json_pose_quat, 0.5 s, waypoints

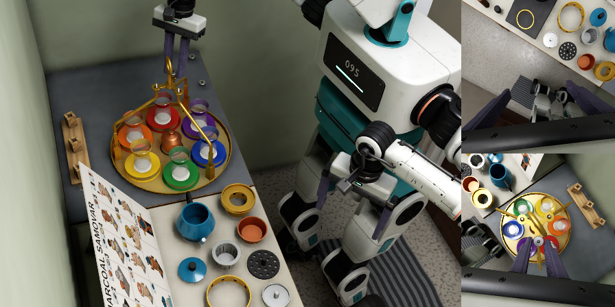R 425 -356 272, 19 13 -97, 54 -84 -1, 28. L 300 240 258, 0 0 -100, 43 -90 0, 128. Base. Camera 957 722 1352, -36 -53 -76, -86 51 5
{"right": {"position": [0.425, -0.356, 0.272], "rotation": [0.035, -0.953, -0.279, -0.110], "gripper": 0.028}, "left": {"position": [0.300, 0.240, 0.258], "rotation": [0.001, -0.975, -0.222, 0.000], "gripper": 0.128}, "base": [0.000, 0.000, 0.000]}

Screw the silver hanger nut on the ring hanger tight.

{"right": {"position": [0.432, -0.360, 0.273], "rotation": [0.085, -0.675, -0.728, -0.079], "gripper": 0.000}}
